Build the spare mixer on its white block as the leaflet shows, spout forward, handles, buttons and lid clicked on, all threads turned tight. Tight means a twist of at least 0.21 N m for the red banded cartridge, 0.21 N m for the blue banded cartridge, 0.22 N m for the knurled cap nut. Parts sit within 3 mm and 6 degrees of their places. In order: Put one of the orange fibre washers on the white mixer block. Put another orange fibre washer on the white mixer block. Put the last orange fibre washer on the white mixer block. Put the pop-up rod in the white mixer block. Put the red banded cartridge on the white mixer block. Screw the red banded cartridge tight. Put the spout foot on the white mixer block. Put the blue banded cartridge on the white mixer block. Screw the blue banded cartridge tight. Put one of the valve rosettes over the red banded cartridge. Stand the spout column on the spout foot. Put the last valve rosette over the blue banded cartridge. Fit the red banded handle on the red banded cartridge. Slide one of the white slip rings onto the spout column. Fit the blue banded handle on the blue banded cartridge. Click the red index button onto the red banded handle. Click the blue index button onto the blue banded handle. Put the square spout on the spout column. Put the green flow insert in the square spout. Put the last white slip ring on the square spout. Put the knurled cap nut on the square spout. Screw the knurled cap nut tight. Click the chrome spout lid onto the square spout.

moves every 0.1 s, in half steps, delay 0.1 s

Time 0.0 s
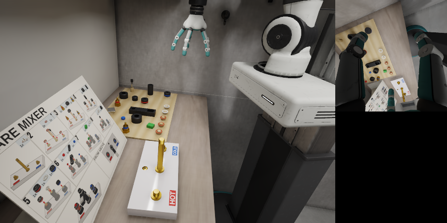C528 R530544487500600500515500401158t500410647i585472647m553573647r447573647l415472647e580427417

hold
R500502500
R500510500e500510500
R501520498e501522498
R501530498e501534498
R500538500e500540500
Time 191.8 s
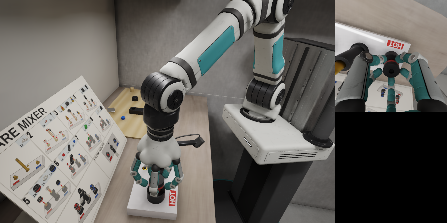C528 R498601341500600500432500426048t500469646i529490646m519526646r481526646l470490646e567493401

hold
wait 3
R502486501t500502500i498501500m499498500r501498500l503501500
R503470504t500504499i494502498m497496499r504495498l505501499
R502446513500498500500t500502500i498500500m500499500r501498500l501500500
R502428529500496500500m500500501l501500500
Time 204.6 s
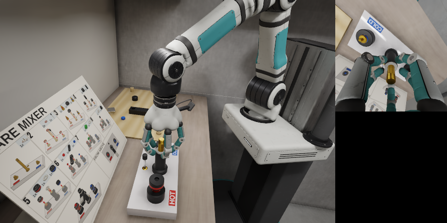C528 R500594366500600500467500405041t500471647i527492646m517523646r483523647l473491647e576485415

R502444505
R500430512t500498500i502499500m501501500r499501500l499500500
R503440540t500495500i505498500m503504500r497504500l495499500
R506460572t500495500
R508484602
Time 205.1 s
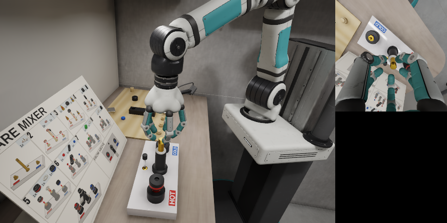C528 R500581369500600500467500405045t500469647i529491646m517524646r482525647l472491647e582483420

R508502618l498499500
R507514625500502500500m501501500
R506520626
R506524626
R506524626503502499500
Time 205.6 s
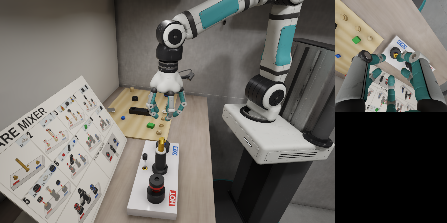C528 R501581400500600499467499406052t500466647i532490646m520527646r480527647l468490647e592481428

R506524626503504499500
R504524625
R504524625502502501500
R506526626
R506524626502502501500
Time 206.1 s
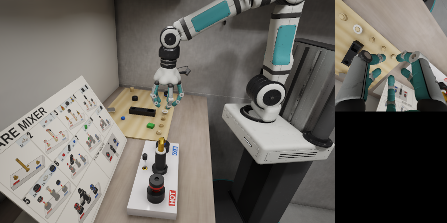C528 R503588433500600499465499406052t500466647i532490646m520527646r480527647l468490647e594481431

R504524625503504499500
R504526625
R504526625
R506526626502502501500
R504524625
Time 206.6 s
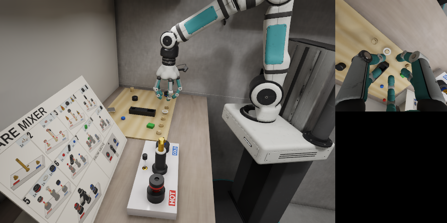C528 R504595467500600499463499407052t500466647i532490646m520527646r480527647l468490647e586482436

R504524625502502501500
R506524626503502499500
R507524625503502499500
R506524622503502499500
R505524608
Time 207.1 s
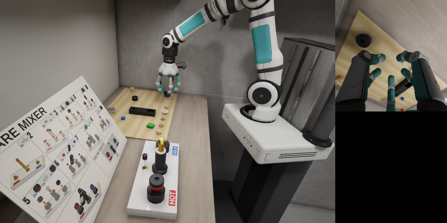C528 R505601500500600499461499408052t500466647i532490646m520527646r480527647l468490647e575486450

R504524589502502501500
R503524561
R502522538
R502514517
R500508504
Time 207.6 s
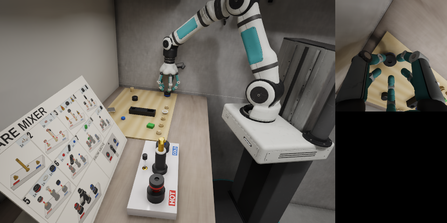C528 R506608521500600499460499408052t500466647i532490646m520527646r480527647l468489647e569492462

R501504498
hold
hold
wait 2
R501498498
R502498496
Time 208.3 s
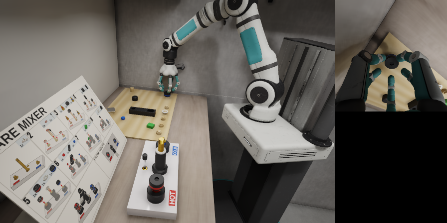C528 R506609522500600500460500408052t500466647i532490646m520527646r480527647l468489647e568493462

hold
hold
R501498498
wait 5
R503506499
R504514500t500502500i499500500m499499500r501498500l502501500
R504522500t500502499i498501499m498498499r502497499l503501499
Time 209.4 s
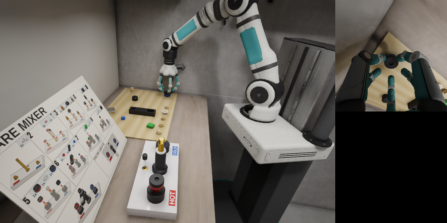C528 R506610522500600500460500408052t500466647i532490646m520527646r480527647l468489647e568493462

R503526499t500506498i492503497m495493497r505493497l509503497
R503524499t500503500i498501500m499498500r501498500l503501500
R503520499t500503501i498501501m499498501r502498501l503501501
R503512499t500502501i499500502m499499502r501499502l502500502
Rt500504501i497501501m498497501r502497501l504501501
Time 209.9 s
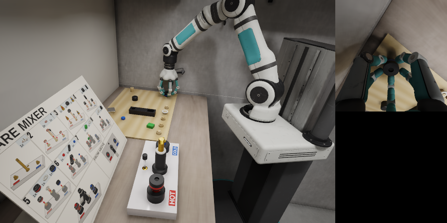C528 R506616522500600500460500408042t500471646i528491646m518524646r483523646l473491646e566495464

Rt500505500i496501500m497496500r503496500l505502500
Rt500505500i495502500m497496500r503495500l506502500
Rt500502499i498500499m499498499r502498499l503501499
R501498498t500507497i492503496m494492496r506492495l510503495
R501496498t500512494i485505492m490487492r510486491l516505491
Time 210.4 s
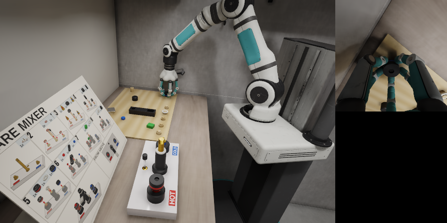C528 R506617522500600500460500408037t500474648i526492647m516522648r485521648l476492648e566495465

R501484498t500514493i481506490m488484490r511483489l519506489
R500470491r511484490
R501460462502498501500
R498456428500496500500r511485491l517506491
R496462400500492500500
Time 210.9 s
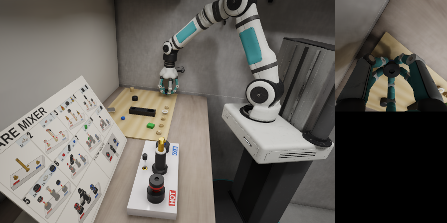C528 R506612518500600500460500408034t500475647i525492646m515521647r486520646l478492646e568492461

R497472382500492500500
R496478375500492500500
R496480375498492499500
R496480375498490499500
R498480375498490499500
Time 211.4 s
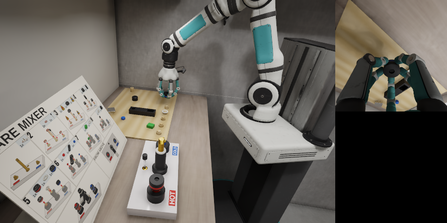C528 R505605488500600501467501406034t500475647i525492646m515521647r486520646l478492646e578485445

R498482375497492501500
R496482375497492501500
R496482375498492499500
R496482375498490499500
R496480375497490501500
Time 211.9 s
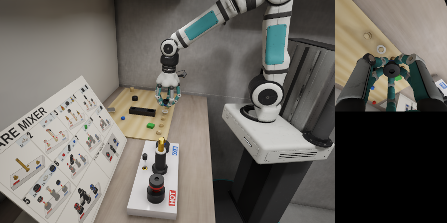C528 R504600454500600501475501403034t500475647i525492646m515521647r486520646l478492646e587481434

R496480375497492501500m489483490r511486492l516507492
R496482375498492499500
R496482375498490499500
R495484376497490501500
R496486379497492501500
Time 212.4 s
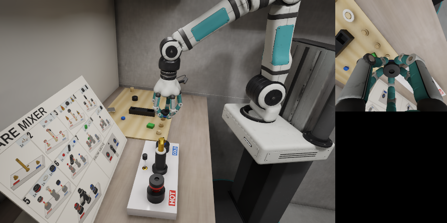C528 R503595420500600501483501401034t500475646i524492646m516521647r486520647l477493647e590481430

R496490391496494498500
R496496409496494498500i482507491r511485491l517505491
R496502436497494501500
R499506461
R499508481
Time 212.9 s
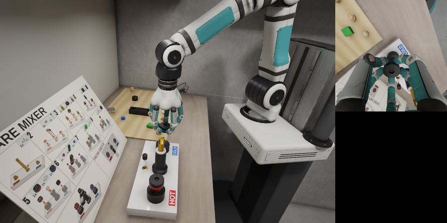C528 R502594393500600501489501401034t500476646i525492646m516521647r486520647l478493647e585482425

R500506496
hold
hold
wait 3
R500498504
hold
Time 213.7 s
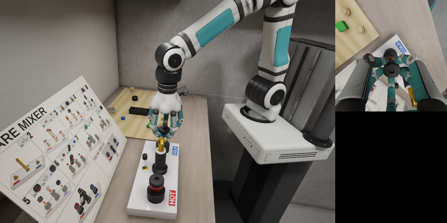C528 R502595390500600500490500401034t500476646i525492646m516521647r486520647l478493647e584482424

hold
R503498504
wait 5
R501504503
R499508502
R499512502
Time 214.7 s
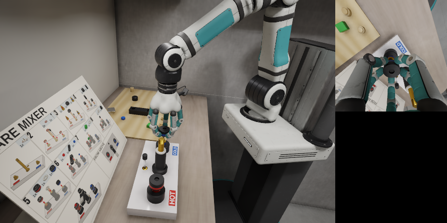C528 R502595391500600500490500401034t500476646i525492646m516521647r486520647l478493647e584482424

R501512503
R503514504
R501516503t501513494i482508491m488484490l517505492
R501514503
R501512503
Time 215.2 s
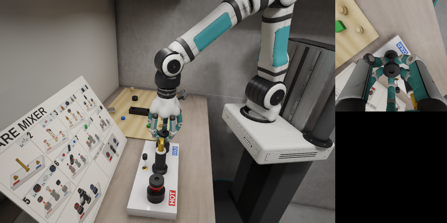C528 R502600391500600500490500401034t500476646i525492646m516521647r486520647l478493647e582483423

hold
hold
hold
Rt501516492i478507487m487479486r515482488l521508488
R502500501t501525486i467511477m480470476r521473478l532511478
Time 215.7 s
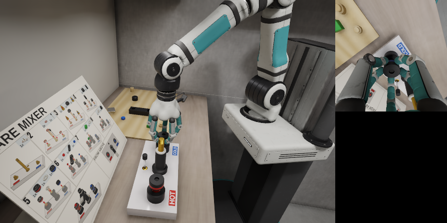C528 R501601391500600500490500401034t500476646i525493646m515521647r485520647l478492647e581483423

R502504501t501529482i462512471m477466470r524469472l537513472
R501508503t501529481r524469471l536513471
R503512504t501528482m477466470l536513472
R504514502t501528482
R504518502
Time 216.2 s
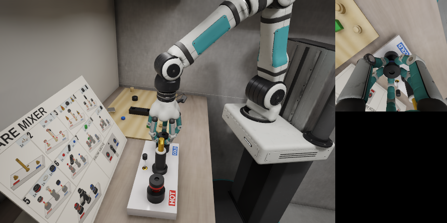C528 R501602391499600500490500401032t500477646i524494645m515521646r486519646l479493646e580483423

R504522502
Ri463511473m477468472r523468472l537512471
R502520501
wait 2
R504514502
R504506502
R502500501
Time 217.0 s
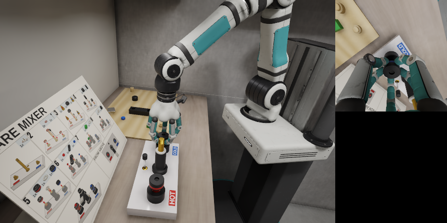C528 R501602391499600500490500400032t500477646i524494645m515521646r485519646l479492646e580483423

R502494501
hold
R502494501
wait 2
Rt500515492i479506489m487481489r514482488l521508488
Rt500501500i499500500m500499500r500499500l501500500
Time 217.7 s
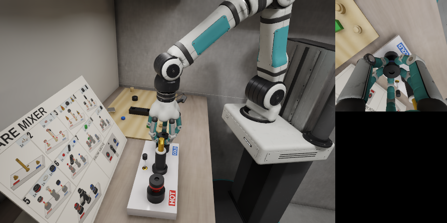C528 R501602391500600500490500400032t500477646i524493645m514521646r485519646l479492646e580483423

Rt500499500i500501500m500501500r499500500l500500499
Ri500500499r500500499l500500499
Rt500500499i500500499m500500499r500500499
Rt500500499i500500499m500500499r500500499l500500499
Rt500496499i504499499m503503499r498503499l496499499
Rt500494500i506498500m504505500r497506500l492498500
Rl493499500
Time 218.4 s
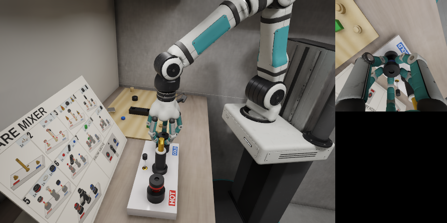C528 R501602391500600500490500401040t500473646i527492646m516524646r483521646l475491646e581483423

Ri502499501m502501501r499503501
Rl499500500
Rm500499500
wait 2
R503486504t500503500i497500500m498498500r502497500l502501500
R500472504t500506500i494501500m496495500r503496500l506502500
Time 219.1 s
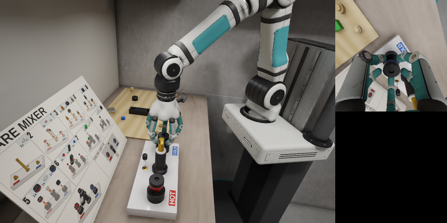C528 R501602391500600500490500401049t500467646i531490646m519526646r481526647l469490646e581483423

R490460515t500507500i491502500m494492500r503496500l509503500
R476454528500502500500t500504500i496501500m497496500r503496500l504501500
R450464553500504500500t500504500i495502500m501501500r503496500l504502500
R428482572500506500500t500503499i495502498m497496498r504495498l505502498
R418502583501506498500t500511495i485505492m490486492r510487492l515505492
